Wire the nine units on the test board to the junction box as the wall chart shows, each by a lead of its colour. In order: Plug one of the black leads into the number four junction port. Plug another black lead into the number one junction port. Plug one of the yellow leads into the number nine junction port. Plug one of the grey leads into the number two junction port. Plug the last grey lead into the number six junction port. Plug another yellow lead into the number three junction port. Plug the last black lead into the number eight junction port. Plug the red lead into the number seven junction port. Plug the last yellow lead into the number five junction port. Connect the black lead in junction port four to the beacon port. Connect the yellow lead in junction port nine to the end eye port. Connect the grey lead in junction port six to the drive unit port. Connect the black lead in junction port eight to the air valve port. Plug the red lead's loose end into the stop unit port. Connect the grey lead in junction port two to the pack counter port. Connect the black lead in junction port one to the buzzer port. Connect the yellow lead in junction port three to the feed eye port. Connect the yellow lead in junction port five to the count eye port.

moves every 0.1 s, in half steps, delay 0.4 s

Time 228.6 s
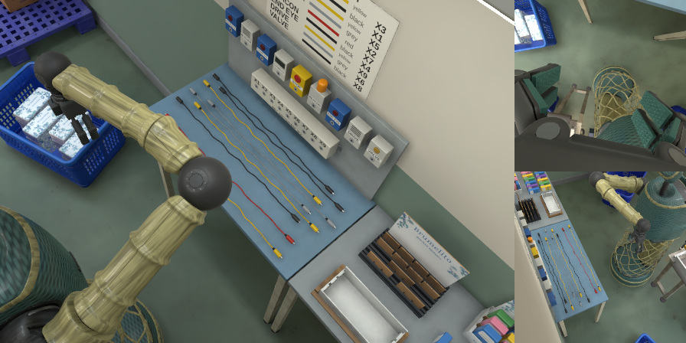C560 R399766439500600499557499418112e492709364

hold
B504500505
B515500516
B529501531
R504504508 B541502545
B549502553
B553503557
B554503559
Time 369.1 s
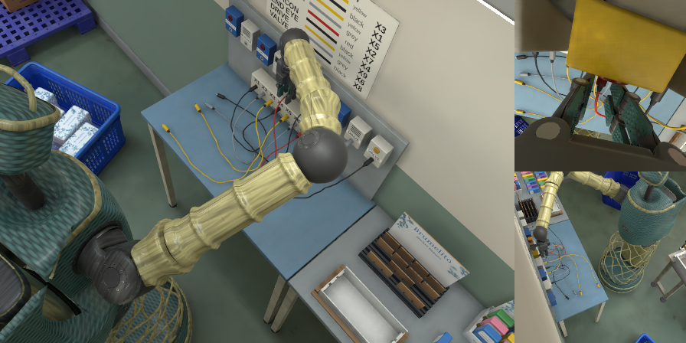C560 R552787490503600503563501423027e552694373

R425466497498486499500e486480502
R406482522499472502500e479486529
R391496543497454500500e475498554
R384500558497436500500e475510571
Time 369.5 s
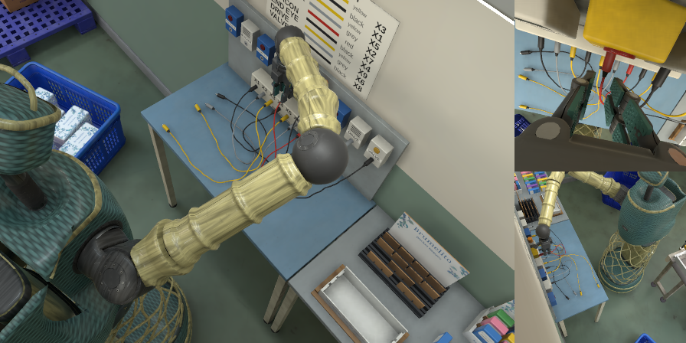C560 R547781487503600503563501423027e551690371

R387506571497424500500e472522584
R397510578499418502500e472532589
R408528576499416502500e474544588
R419548572499416502500e478554586
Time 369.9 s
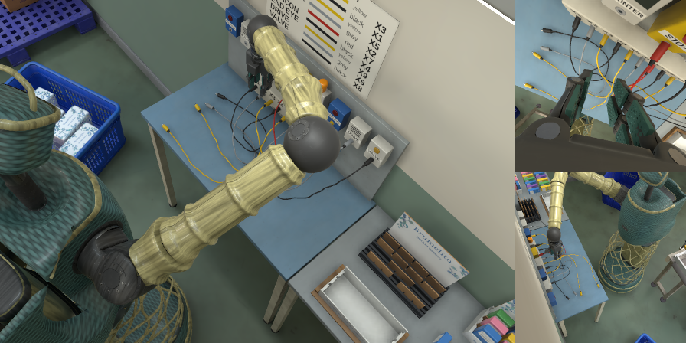C560 R525777493503600503582499443036e547687376

R433574560500414500500e484566578
R450596547500414500500e491576568
R468616533500418500500e500586557
R479628524500422500500e505590546
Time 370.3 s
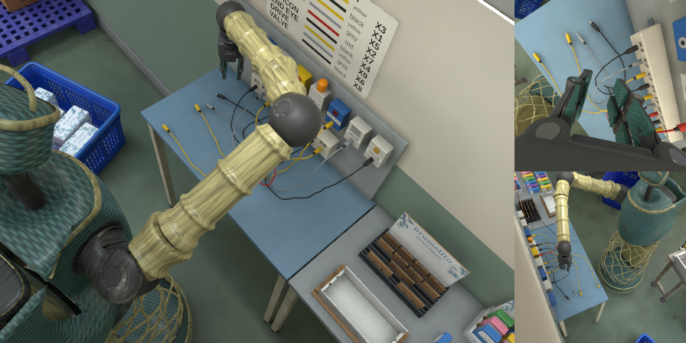C560 R503782509501600502600499503036e541693395

R487632518500430500500e506590539
R490630513500444500500e502582534
R493616510500466500500e499570529
R496596509e495554524
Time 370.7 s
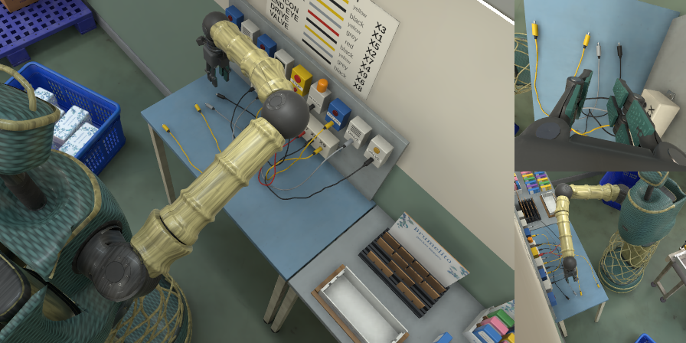C560 R493804519500600501578499562036e538710411

R496568505503498500500e496536515
R499542502e500524507
R502516501
R500504500500500500500
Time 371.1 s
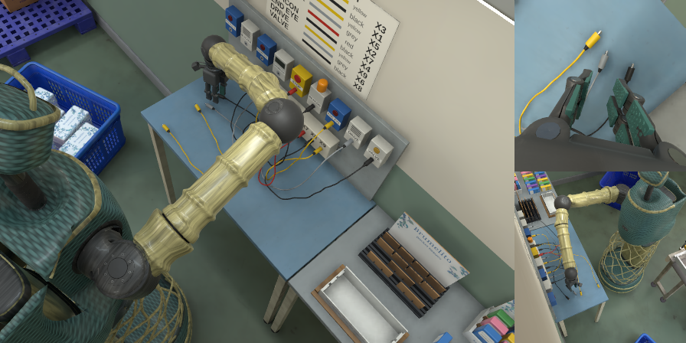C560 R490831522499600500552500586036e538728420

hold
hold
R500510497500504500488
R498522496500508500500
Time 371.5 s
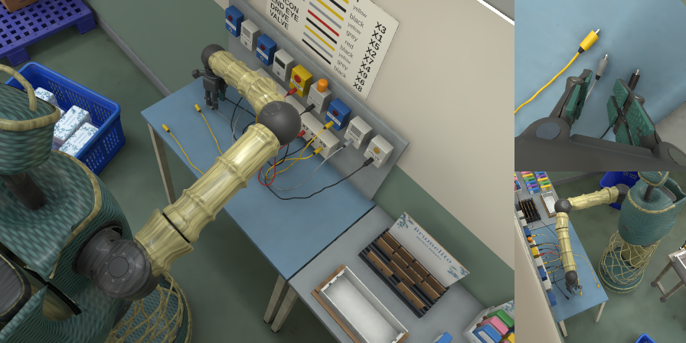C560 R490839523499600501551500586036e537734422

R496538495500512500500
R496546495500514500500
R495540496e498522506
R498526499e500518503
